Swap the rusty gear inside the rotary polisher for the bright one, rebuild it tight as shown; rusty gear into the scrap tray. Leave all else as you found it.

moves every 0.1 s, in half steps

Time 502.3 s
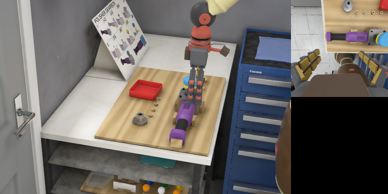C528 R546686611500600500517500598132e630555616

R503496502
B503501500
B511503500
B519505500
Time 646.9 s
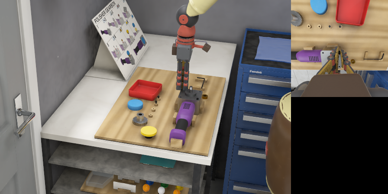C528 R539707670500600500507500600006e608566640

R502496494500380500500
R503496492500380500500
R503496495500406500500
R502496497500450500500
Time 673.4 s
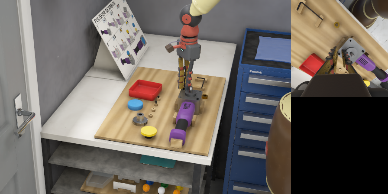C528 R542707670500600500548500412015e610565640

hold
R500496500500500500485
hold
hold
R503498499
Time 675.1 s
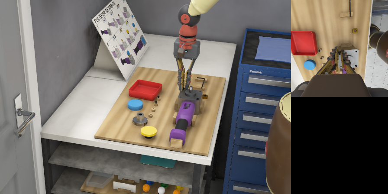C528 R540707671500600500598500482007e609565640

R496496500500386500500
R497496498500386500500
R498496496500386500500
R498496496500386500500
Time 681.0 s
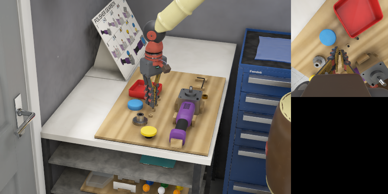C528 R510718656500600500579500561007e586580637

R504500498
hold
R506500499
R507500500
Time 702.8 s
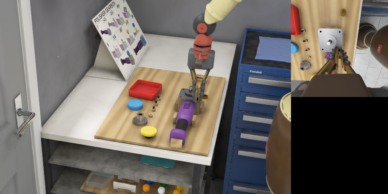C528 R552707649500600500600500494006e618560630

R508498503500382500500
R507498504501382498500
R507498504501382498500
R506498506500380500500
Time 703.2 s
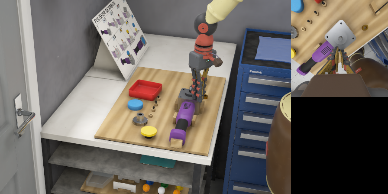C528 R553707649500600500572500569006e619560630

R505498508500380500500
R505498508500382500500
R502498508500382500500
R500498507502382501500
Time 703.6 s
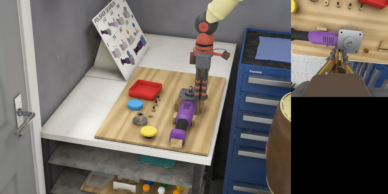C528 R554707651500600499497501600006e619560630

R500498507502382501500
R498498506502388501500
R498498503500428500500
R499498502502470501500
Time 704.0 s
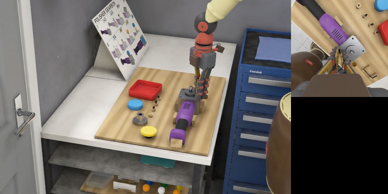C528 R553707652500600500439501579006e619560631

hold
hold
R500498500500502500510
R500498500500502500508
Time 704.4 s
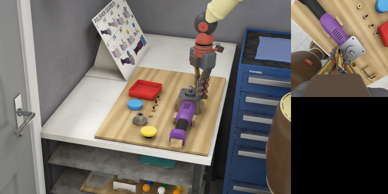C528 R553707652500600500438500579006e619560630

hold
hold
hold
hold
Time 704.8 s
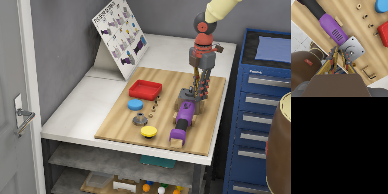C528 R553707652500600500439500579014e619560630

R504496500500508500500
R506496499500546500500
R505498496500588500500
R504498493500612500500
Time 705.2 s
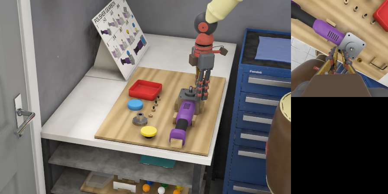C528 R554707651500600500474500597014e619560630

R502498494500618500500
R502496494499620502500
R499496494499618502500
R499496494500618500500
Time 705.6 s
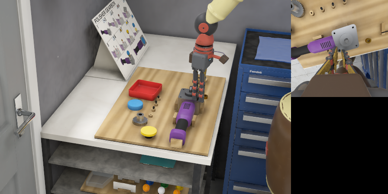C528 R553707650500600500554500584014e619560630

R498498496500618500500
R497498498500620500500
R497498498500618500500
R496496500500618500500
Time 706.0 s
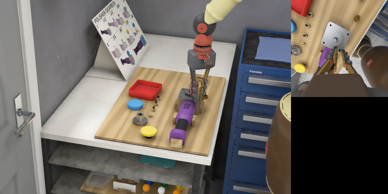C528 R552707649500600500599500517014e619560630

R497498501500618500500
R496498502499620502500
R496498502500618500500
R502498508500618500500
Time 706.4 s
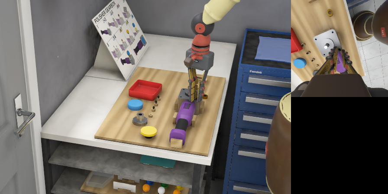C528 R551708649501600500579500439014e618561630

R501496510500612500500
R501496506502574501500
R500496500502530501500
R501498498
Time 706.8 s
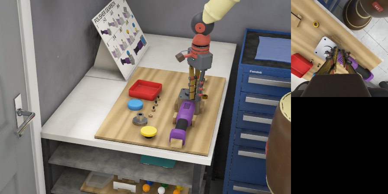C528 R550707650500600500546500411014e617561630

hold
hold
R502496501500500500486
hold
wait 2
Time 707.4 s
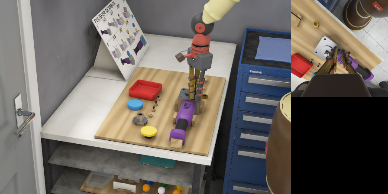C528 R550707650500600501546500411012e617561630

hold
hold
hold
hold
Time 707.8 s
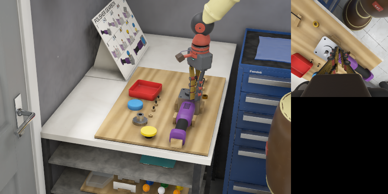C528 R550707650500600501546500411007e617561630

hold
hold
R504498500500476500500
R506498499500432500500
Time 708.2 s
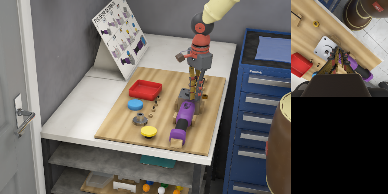C528 R550707650500600501551500414006e617561630

R507498497500396500500
R508498498498382499500
R508498498498382499500
R509498501500382500500
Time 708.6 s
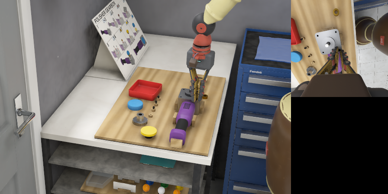C528 R552707649500600500596500473006e618560630

R508498503500382500500
R508498503500380500500
R507498504500382500500
R506498506500382500500
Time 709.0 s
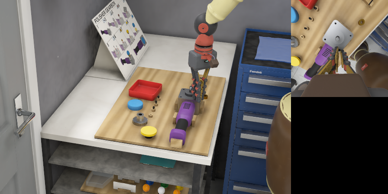C528 R553707649500600500585500553006e619560629

R505498508500382500500
R502498508500382500500
R500498507500382500500
R500498507502380501500
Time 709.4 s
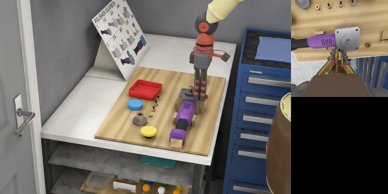C528 R554707650500600499518501598006e619560630

R497498508502380501500
R496498507502382501500
R497498505502406501500
R497498501502450501500
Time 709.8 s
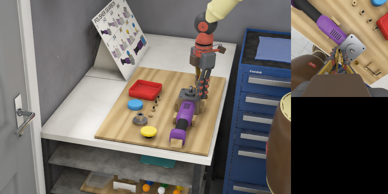C528 R554707652500600500444500583006e619560631

hold
hold
R498498499499500502510
R498498499499502502508
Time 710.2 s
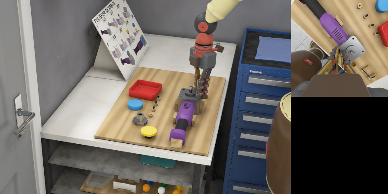C528 R554707652500600500438500578006e619560630

hold
hold
hold
hold
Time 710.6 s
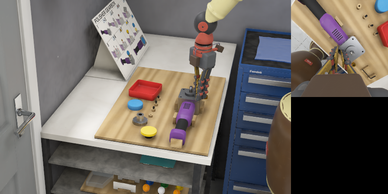C528 R553707652500600500438500579013e619560630

R503500499500508500500
R506498499500546500500
R506496494500588500500
R504496493500614500500
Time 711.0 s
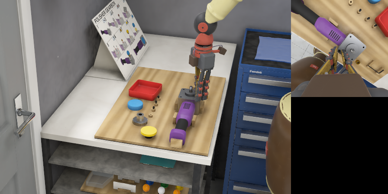C528 R553708651500600500464500593014e619560630

R502496494500618500500
R500498496500618500500
R500498496499618502500
R499498494499620502500
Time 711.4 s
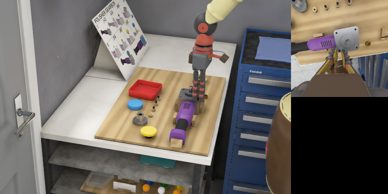C528 R553708650500600500545500589014e619560630

R499496494500620500500
R498496496500618500500
R496496500500618500500
R496498500500618500500
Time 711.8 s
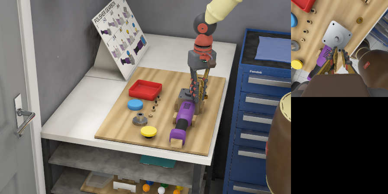C528 R552707649500600500596500527014e619560629

R494498501500618500500
R496498502500618500500
R496496502500618500500
R502496508500620500500
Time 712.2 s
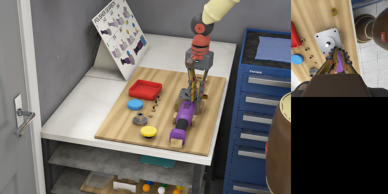C528 R550708648501600500585499448014e617561630

R502496511501612503500
R501498506502574501500
R500498500500530500500
hold
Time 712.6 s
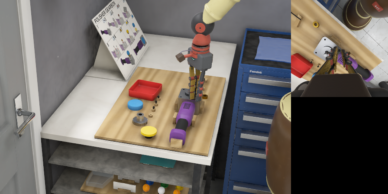C528 R551707650500600500546500411014e617561630

hold
hold
R503496502500500500486
hold
R502498501
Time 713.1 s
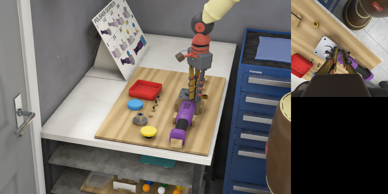C528 R550707650500600500546500411014e617561630

Re488494504
hold
hold
hold
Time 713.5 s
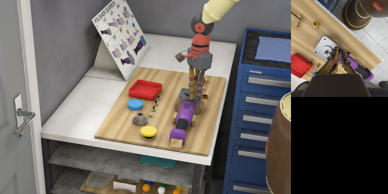C528 R550708650500600500546500411007e617560630

hold
hold
hold
R503496499500474500500
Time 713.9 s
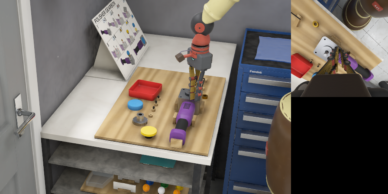C528 R550708650500600500547500412007e617560630

R504496498500430500500
R507496497500396500500
R507496497500384500500
R508496498500382500500
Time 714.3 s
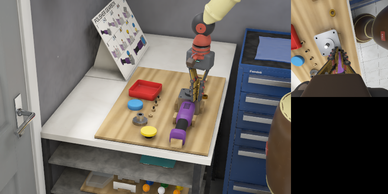C528 R551708649500600500593500463006e617560630

R507496500500382500500
R508496503500382500500
R508496503500382500500
R507496504500380500500
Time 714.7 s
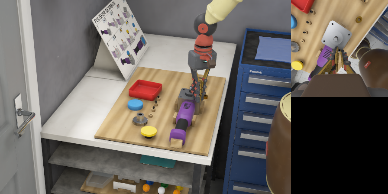C528 R553707649500600500590500544006e618560629

R506496506500380500500
R503496507500382500500
R503496507500382500500
R500496507500382500500
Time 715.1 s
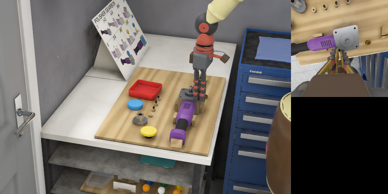C528 R554707650500600500528500596006e619560630

R498498506500382500500
R497498508502382501500
R496498507502382501500
R495498504502406501500
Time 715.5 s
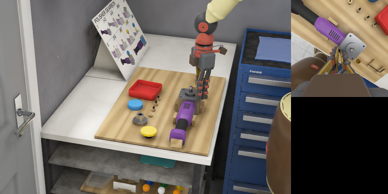C528 R554707652501600500449500586006e619560631

R497498501499450502500
hold
hold
hold
R498498499502500501510
